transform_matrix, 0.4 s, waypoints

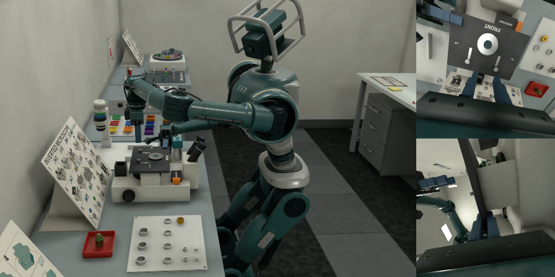R 400 -95 139, 2 100 0, 0 0 -100, 10. L 497 7 236, -1 -1 -100, -6 100 -1, 34. Base. Camera 367 1456 847, -8 -92 -39, -100 8 3
right matrix: 1.000 0.003 0.024 0.400 -0.024 0.004 1.000 -0.095 0.003 -1.000 0.004 0.139; gripper: 0.010
left matrix: -0.998 -0.056 -0.009 0.497 -0.056 0.998 -0.009 0.007 0.010 -0.008 -1.000 0.236; gripper: 0.034
base: 0.000 0.000 0.000

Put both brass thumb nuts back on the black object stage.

right matrix: 1.000 -0.005 0.024 0.399 -0.024 -0.001 1.000 -0.094 -0.005 -1.000 -0.001 0.139; gripper: 0.038
left matrix: -0.998 -0.056 -0.009 0.496 -0.056 0.998 -0.009 0.007 0.009 -0.008 -1.000 0.237
